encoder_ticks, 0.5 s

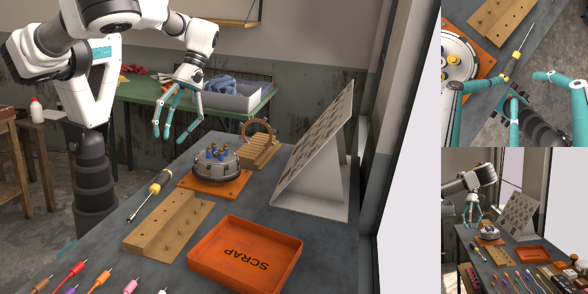R joints 120 18 -98 126 123 -100 -90, 363 -58 126, -12 -43 -90, -96 -20 22, 56, tips 0 -29 199, 39 22 200, -25 14 200. Torso joints 291. Base. Camera 848 -803 482, -37 84 -40, 91 42 4
3411,2248,939,3484,3443,911,1025,56,0,-29,199,39,22,200,-25,14,200,291,0,0,2048

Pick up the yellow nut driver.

3392,2212,839,3600,3279,925,865,56,0,-29,199,39,22,200,-25,14,200,291,0,0,2048
